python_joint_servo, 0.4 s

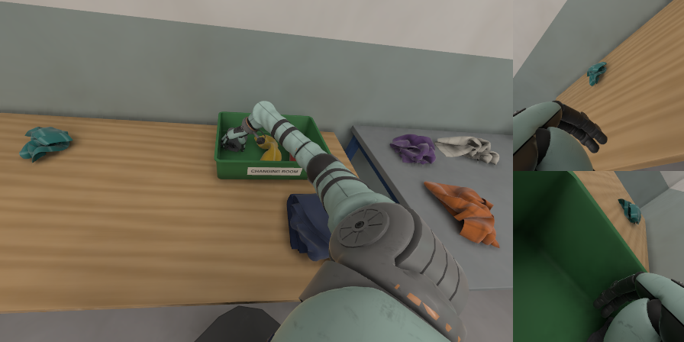R joints 41 53 -9 60 100 -78 -35, 598 -452 43, 11 -9 -99, 73 68 2, 53, tips 13 7 105, 18 73 106, 3 72 106. L joints 22 49 -3 143 76 -114 74, 423 239 165, 17 -3 -99, -97 17 -17, 34, tips 13 -16 104, 17 -62 105, 3 -63 105. Torso joints 225. Base. Head -44 40. Camera 130 -60 550, 45 -53 -72, -69 -72 10
right.servo_j([0.720, 0.932, -0.161, 1.042, 1.754, -1.367, -0.608])
right.gripper.move(0.053)
right.move_thumb(0.013, 0.007, 0.105)
right.move_index(0.018, 0.073, 0.106)
right.move_middle(0.003, 0.072, 0.106)
left.servo_j([0.387, 0.848, -0.049, 2.500, 1.332, -1.995, 1.296])
left.gripper.move(0.034)
left.move_thumb(0.013, -0.016, 0.104)
left.move_index(0.017, -0.062, 0.105)
left.move_middle(0.003, -0.063, 0.105)
torso.move(0.225)
base.move(0.000, 0.000, 0.000)
head.move(-0.766, 0.697)

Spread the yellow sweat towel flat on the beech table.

right.servo_j([0.733, 1.019, -0.133, 1.051, 1.927, -1.549, -0.561])
right.gripper.move(0.062)
right.move_thumb(0.013, 0.002, 0.105)
right.move_index(0.017, 0.077, 0.105)
right.move_middle(0.003, 0.077, 0.106)
left.move_thumb(0.013, -0.017, 0.104)
